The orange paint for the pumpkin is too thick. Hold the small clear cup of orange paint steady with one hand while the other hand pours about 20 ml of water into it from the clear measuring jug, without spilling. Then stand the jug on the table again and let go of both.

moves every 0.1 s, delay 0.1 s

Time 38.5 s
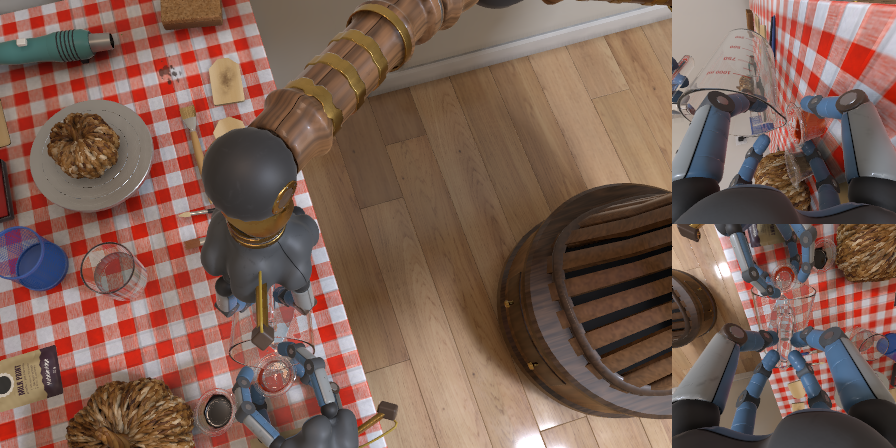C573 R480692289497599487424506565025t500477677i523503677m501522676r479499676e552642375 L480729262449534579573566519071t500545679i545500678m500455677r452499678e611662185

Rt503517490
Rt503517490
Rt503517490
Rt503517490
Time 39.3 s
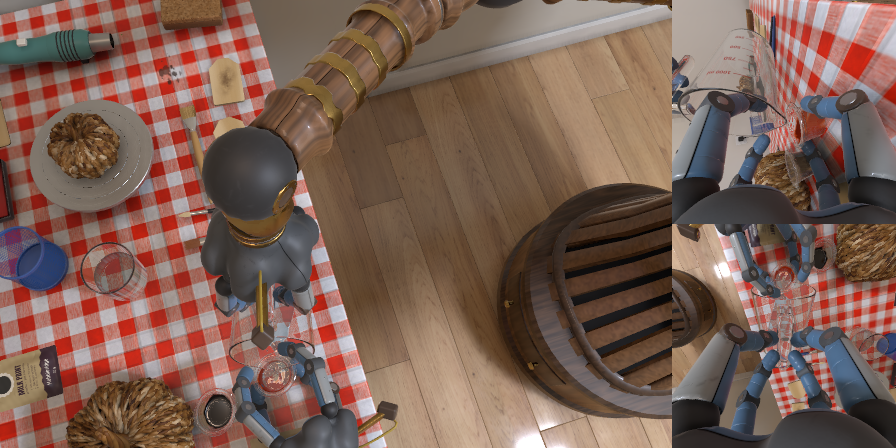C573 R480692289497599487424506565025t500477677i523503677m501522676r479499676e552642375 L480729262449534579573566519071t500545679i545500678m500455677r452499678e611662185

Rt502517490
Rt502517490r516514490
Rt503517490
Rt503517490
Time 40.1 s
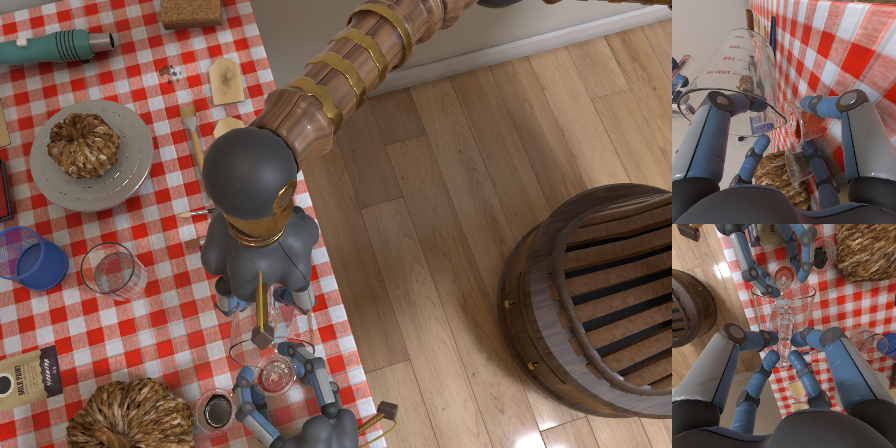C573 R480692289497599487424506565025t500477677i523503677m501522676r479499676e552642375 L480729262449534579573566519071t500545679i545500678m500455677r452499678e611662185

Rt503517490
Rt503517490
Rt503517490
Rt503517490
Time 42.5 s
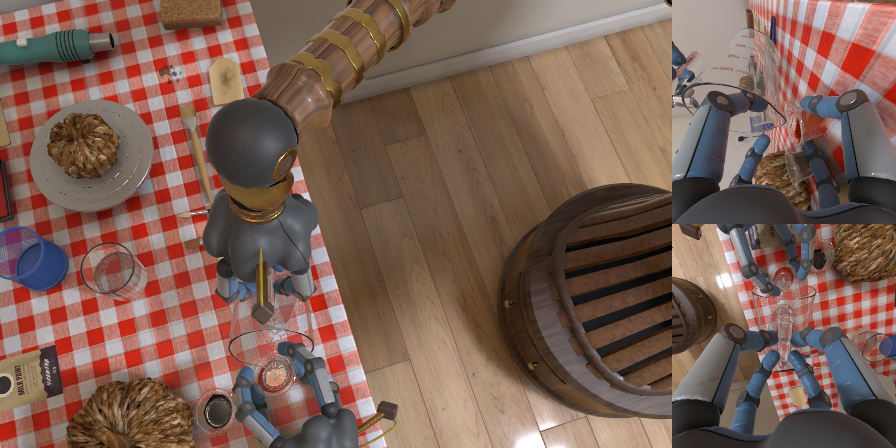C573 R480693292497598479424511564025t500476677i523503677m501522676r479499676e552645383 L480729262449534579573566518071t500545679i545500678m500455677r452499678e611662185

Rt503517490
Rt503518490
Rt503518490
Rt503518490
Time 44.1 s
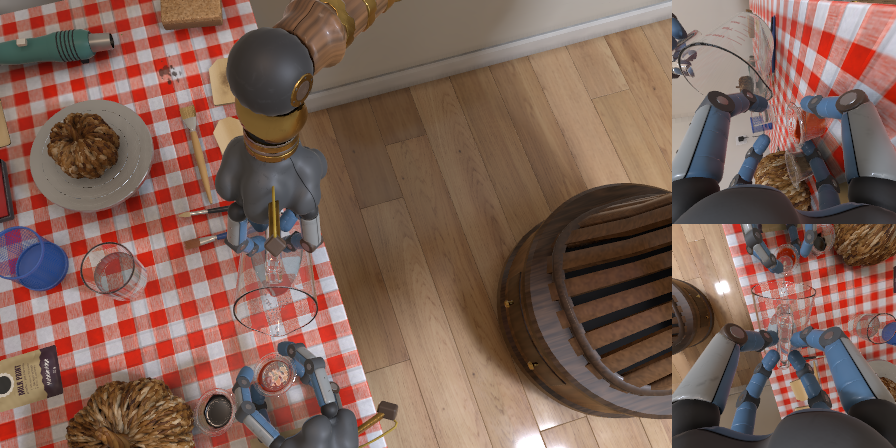C573 R483693309494595470425515564025t500477677i523503677m501522676r479499676e558652406 L480729263449534579573566518071t500545679i545500678m500455677r452499678e610662185

R511499514490506503500t502517490
R511499512489506503500t502517490
R510501512488507504500t502517490e517525530
R511501511488507504500t502517490e519526529
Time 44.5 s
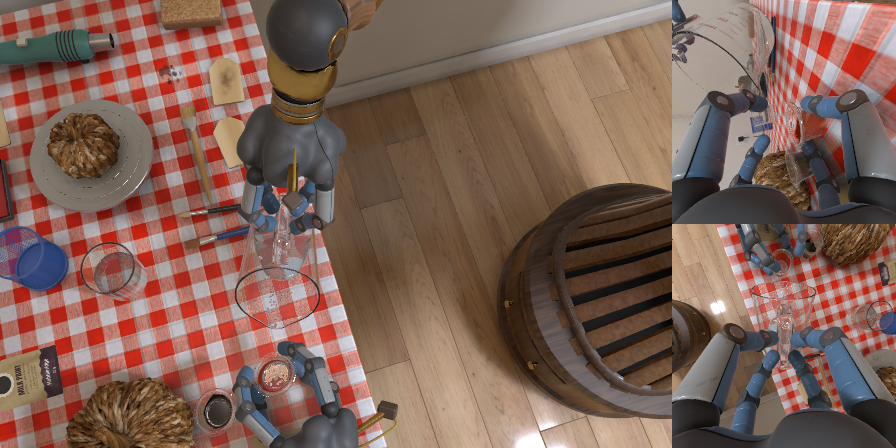C573 R486694314485589457430521568025t500477677i523503677m501522677r479499676e565661421 L480729263449534579573566518071t500545679i545500678m500455677r452499678e610662185

R511502510488507504500t502517490e520529526
R511503508488507504500t502517490
R511504507488507504500t502517490
R511504505487507505500t502517490
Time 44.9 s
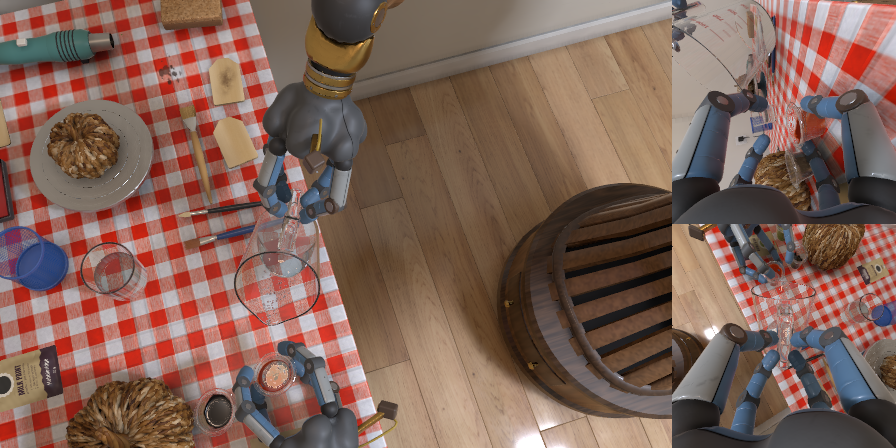C573 R490695318474579444436529571025t500477677i523503677m501522677r479499676e575674433 L480729263449534579573566518071t500545679i545500678m500455677r452499678e610662185

R511505504487507505500t502517490
R510506503488507505500t502517490
R510507501488507505500t502518489
R510508500487507505500t502518489e527539504
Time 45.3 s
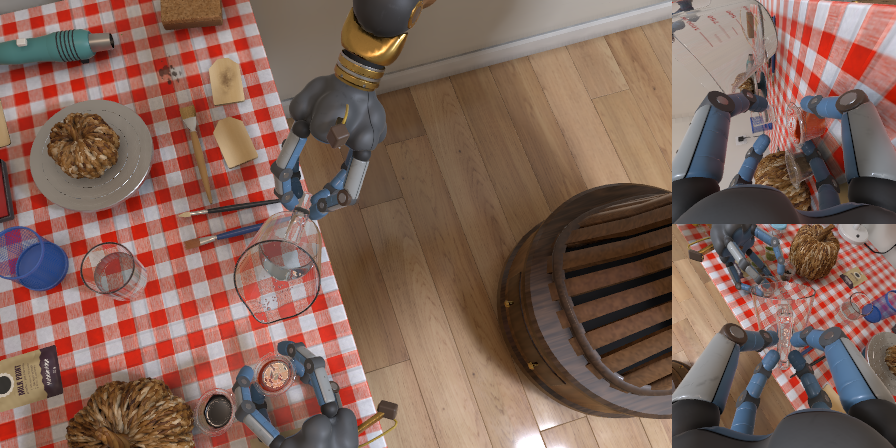C573 R494697320462566435442538572025t500476677i523503677m501522677r479499676e586691439 L480729263449534579573566518071t500545679i545500678m500455677r452499678e610662185

R510508499487507505500t502517489
R509508498488507505500t502517489
R509509497488507505500t502517489
R509509496488507505500t502518490
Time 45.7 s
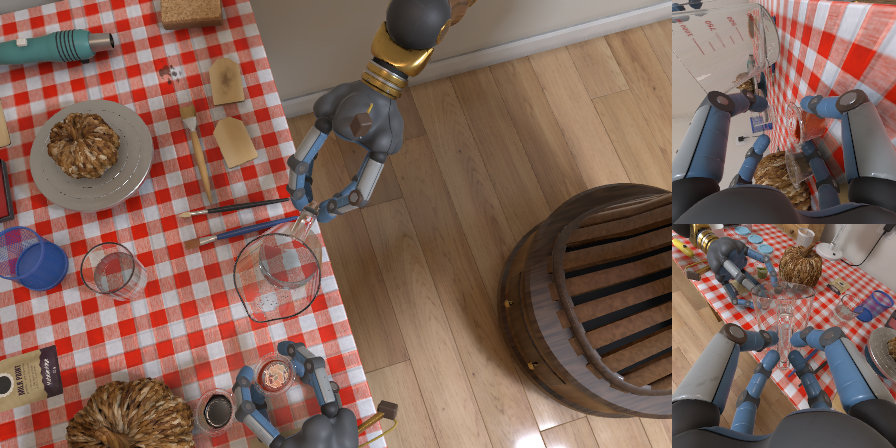C573 R497701319451550429447547570025t500476677i523503677m501522677r479499676e599709438 L480729263449534579573566518071t500545679i545500678m500455677r452499678e610662186

R508510495487507505500t502518490
R508510494487507505500t502517490
R508512493488508505500t502518489e533543476
R507512493488508505500t502518489
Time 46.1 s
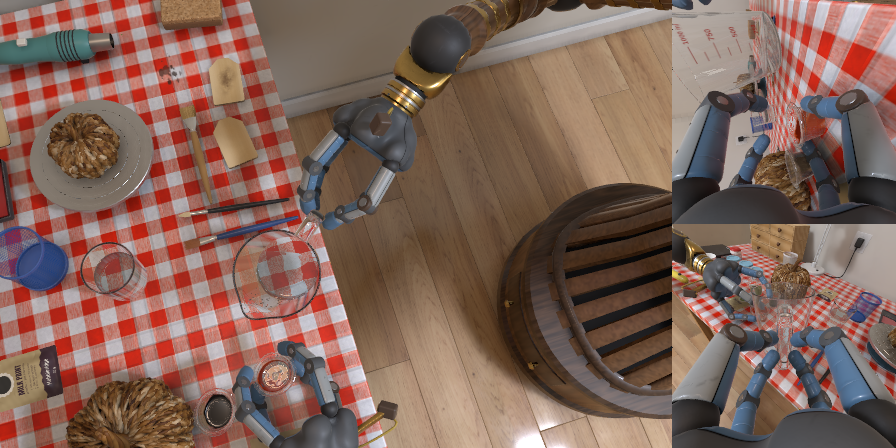C573 R499705317440534427451556566026t500476677i523503677m501522677r479499676e614728430 L480729263449534579573566518071t500545679i545500678m500455677r452499678e610662186

R507514493488507505500t502518489
R507515495488507505500t502518489
R507517499489507505500t502518489
R507519502491505504500t502518489e535524475
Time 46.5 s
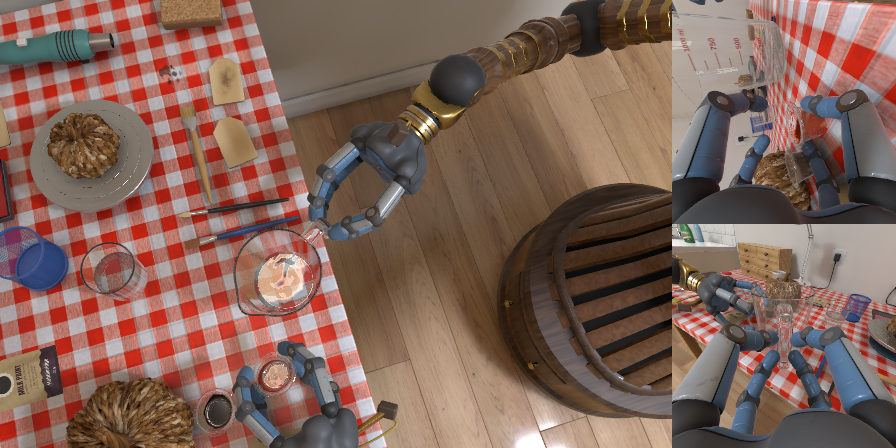C573 R501712315431517430454564561025t500476677i523503677m501522677r479499676e631745416 L480729263449534579573566518071t500545679i545500678m500455677r452499678e610662186

R505518502495503502500t502518489e522512488
R502516501t502518489e509504497
R501512499t502518489e503501501
R501508499t502518489
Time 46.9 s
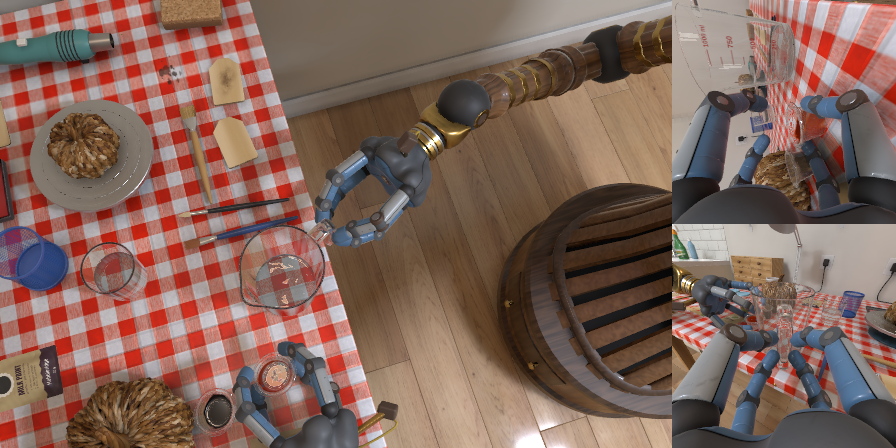C573 R503718316427511432455567559026t500476677i523503677m501522676r479499676e638748413 L480729262449534579573566519071t500545679i545500678m500455677r452499678e610662186

R501504500t502518489
R501501500499500501500t502518489
Rt502518489
Rt502518489
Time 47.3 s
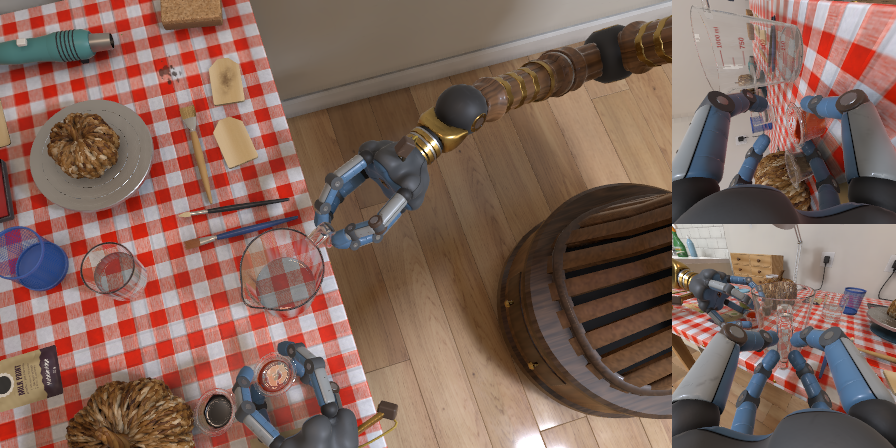C573 R502721315427511432455567559025t500476677i523503677m501522676r479499676e639748413 L480729263449534579573566518071t500545679i545500678m500455677r452499678e610662186

R502499500t502518489
Rt502518489
Rt502518489
Rt502518489
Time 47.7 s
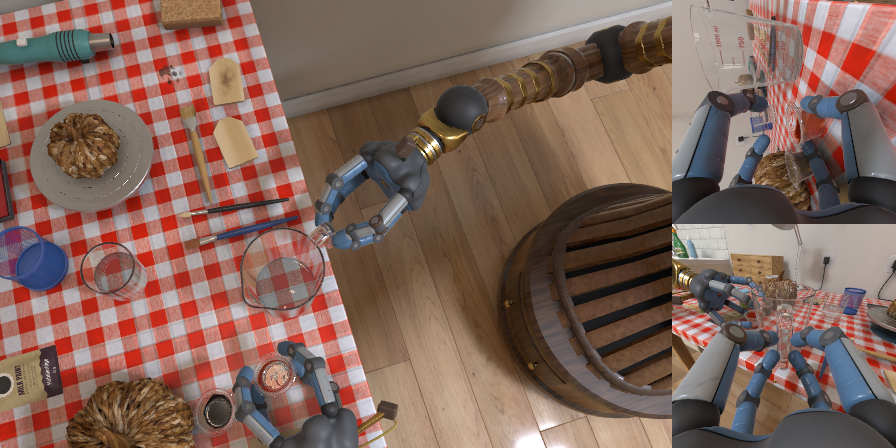C573 R503721315427511432455567559025t500476677i523503677m501522676r479499676e639749413 L480729263449534579573566518071t500545679i545500678m500455677r452499678e610662186

Rt502518489
Rt502518489
Rt502518489
Rt502518489
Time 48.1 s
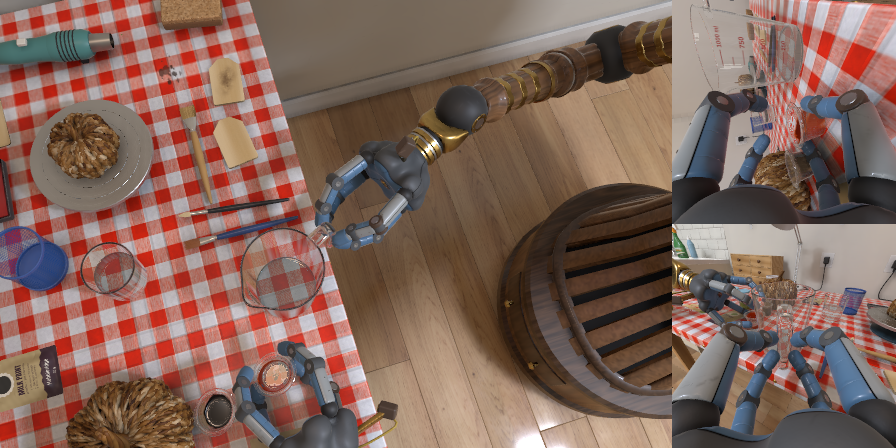C573 R503721315427511432455567559025t500476677i523503677m501522676r479499676e639749413 L480729263449534579573566518071t500545679i545500678m500455677r452499678e610662186

R501499500500500501500t502518489
Rt502518489
Rt502518489i478483485
Rt502518489
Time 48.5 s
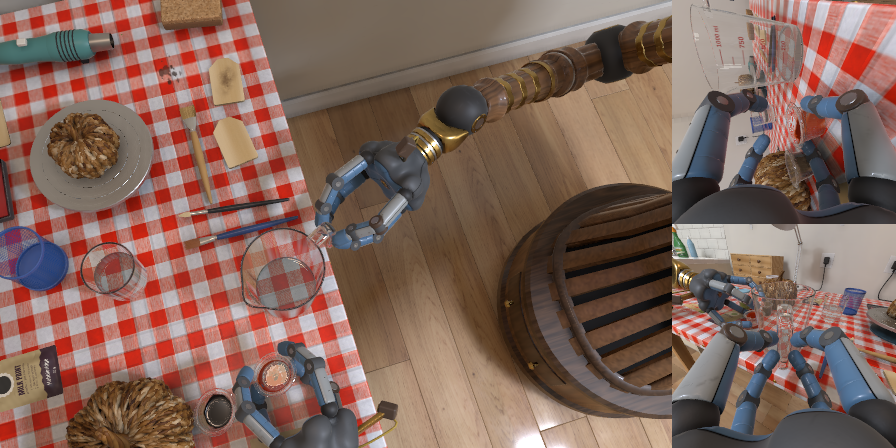C573 R503721316427510432454567559025t500476677i523503677m501522676r479498676e639748413 L480729263449534579573566518071t500545679i545500678m500455677r452499678e610662186

Rt502518489
Rt502518489
Rt502518489
Rt502518489
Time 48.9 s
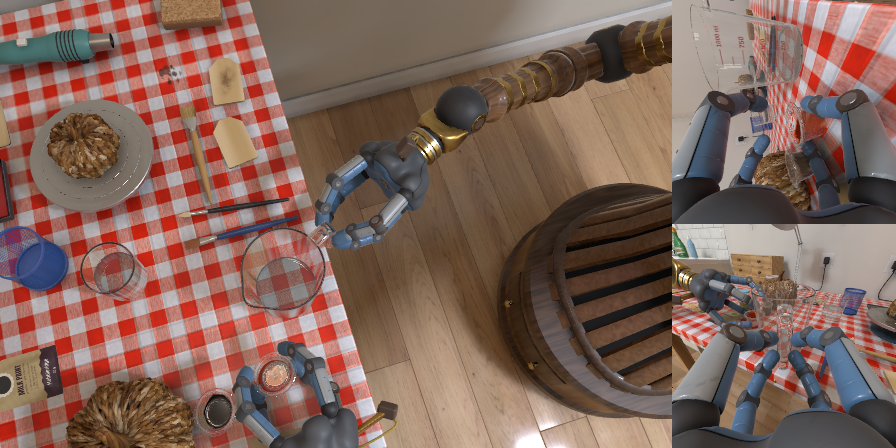C573 R503721316427510432454567559025t500476677i523503677m501522676r479498676e639748413 L480729263449534579573566518071t500545679i545500678m500455677r452499678e610662186

Rt502518489
Rt502518489
Rt502515491i480486488m490486492r514511493
Rt501506497i492496496m496494498r506504498
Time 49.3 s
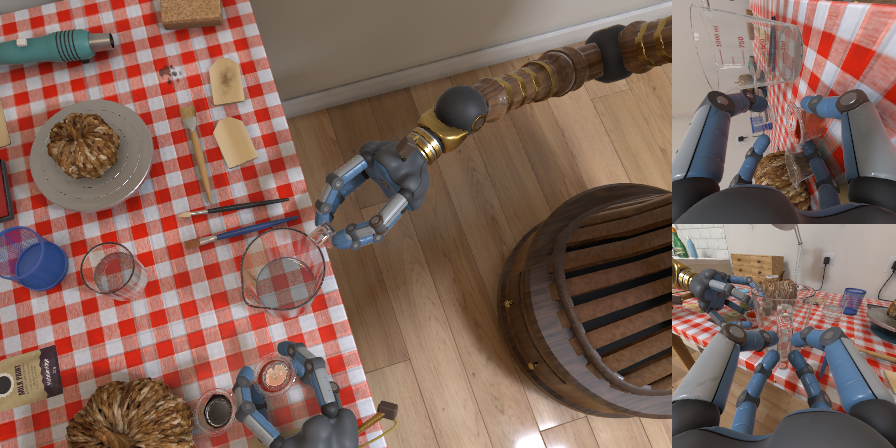C573 R503721316427510432454567559025t500476677i523503677m501522676r479498676e639748413 L480729263449534579573566518071t500545679i545500678m500455677r452499678e610662186

Rt500499500i501500500m500501500r499500500
Rt500499500
Rt500498500i502499500m500502500r498501500
R501499500500500500500t500498500m499503500r497501500
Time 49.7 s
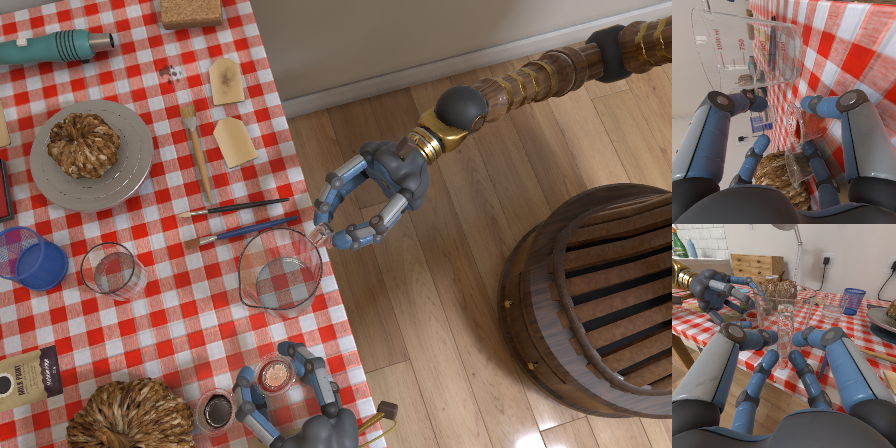C573 R503721316427510432454567559028t500475677i525505678m501522677r479497676e639748413 L480729263449534579573566518071t500545679i545500678m500455677r452499678e610662186

Rt500495500i505498500m499506501r494501501
Rt500489500i512496500m499512501r487502501
Rt500490501i513496501m500511502r488502502
Rt500494501i508497501r491501502
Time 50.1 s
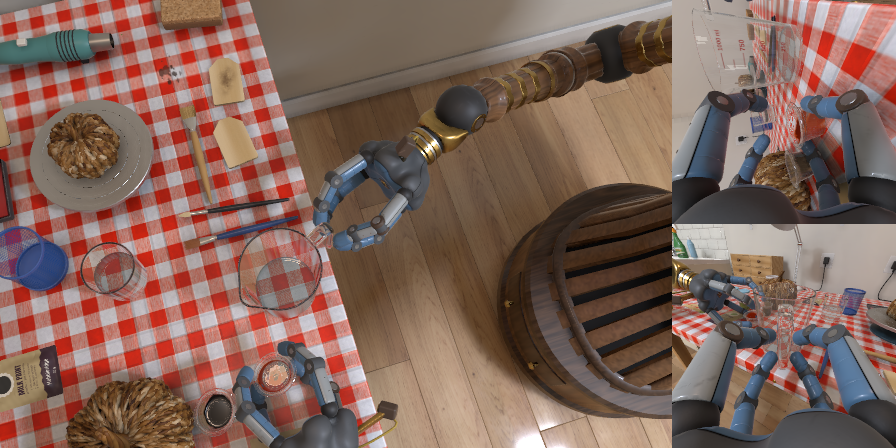C573 R503721316427510432455567559044t500467677i532502678m500530677r470499677e639748413 L480729263449534579573566518071t500545679i545500678m500455677r452499678e610662186

Rt500499501m500504501
R501499500499500501500
R501500500498500501500
R500500500497499501500
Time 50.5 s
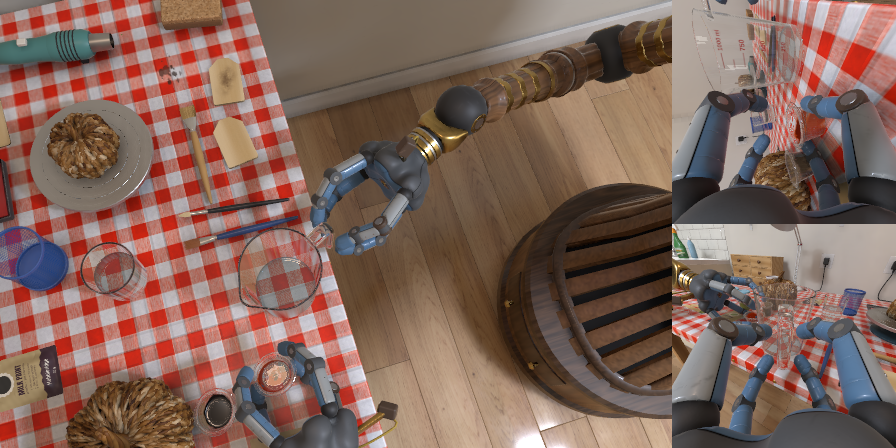C573 R503721316427509432454567558053t500464679i537500679m500536679r464500679e639748413 L480729263449534579573566518071t500545679i545500678m500455677r452499678e610662186

R500500499496499502500
R500500499496499502500
R500500500495499502500
R500499501496500502500
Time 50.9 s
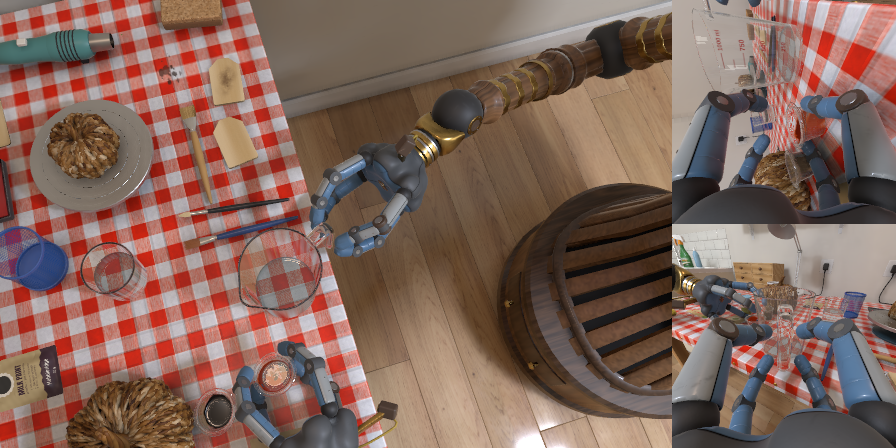C573 R502722315428505431452569554053t500464679i537500679m500536679r464500679e639747415 L480729263449534579573566518071t500545679i545500678m500455677r452499678e610662186

R500500501497500501500
hold
hold
R501499499500500501500
